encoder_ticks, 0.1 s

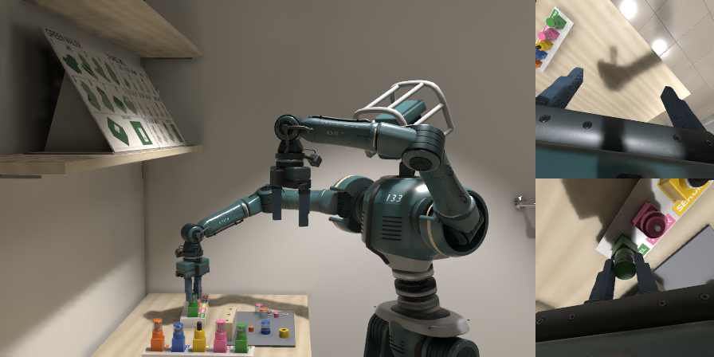R joints 92 66 -113 71 -82 70 69, 477 -509 952, -1 -1 -100, -91 -41 1, 27. L joints 132 23 -113 76 128 -96 46, 489 130 1288, 0 0 -100, 0 100 0, 110. Torso joints 488. Base. Camera 1217 1366 1485, -48 -88 -7, -88 48 0
3096,2796,757,2852,1115,2848,2837,27,3551,2311,760,2908,3502,955,2576,110,488,0,0,2048

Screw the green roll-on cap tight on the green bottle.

3092,2795,760,2851,1111,2851,3140,22,3551,2311,760,2907,3502,955,2576,110,488,0,0,2048
